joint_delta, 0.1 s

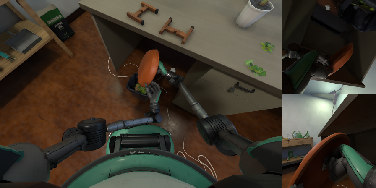R joints 33 13 -18 55 133 -50 -80, 594 -55 552, 17 90 -41, 80 12 59, 0, tips 21 44 81, 19 40 121, 7 44 75, -10 40 66, -22 39 60. L joints 38 -4 -90 54 -75 -81 2, 480 -53 536, 80 53 30, -61 70 37, 0, tips 16 -40 124, 22 -52 126, 6 -52 125, -11 -58 120, -27 -54 108. Torso joints 99. Base. Head -1 51. Camera 211 -2 1092, 34 -2 -94, -2 -100 1

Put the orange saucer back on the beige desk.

R493506521491515469499500t501500500i499501501m500500500r500500501l500500500 L497444488409490500474500t503463479i496526486m499515490r500506497l501501500 B500500500
